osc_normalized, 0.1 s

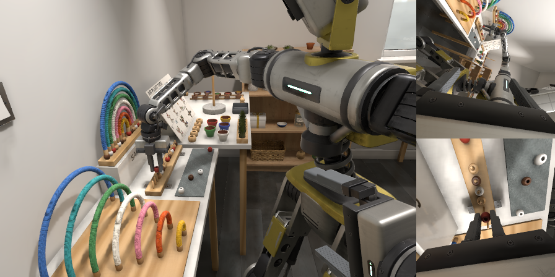R 369 -430 80, 0 0 -100, -88 48 0, 21. L 249 233 328, -9 -96 -25, 7 -26 96, 110. Base. Camera 488 456 587, -31 -85 -42, -93 37 -5

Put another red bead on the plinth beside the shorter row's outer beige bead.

[0.000, 0.000, 0.000, 0.000, 0.000, 0.000, 0.73, 0.000, 0.000, 0.000, 0.000, 0.000, 0.000, -1.00, 0.000, 0.000, 0.000]
